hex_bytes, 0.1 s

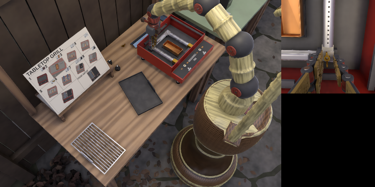R 72 1305 1132, -1 100 0, -59 0 -81, 22. Base. Camera 2218, 0 87 50, 100 0 0

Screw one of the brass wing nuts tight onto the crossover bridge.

7FD7FF7E3800800800D41800800800
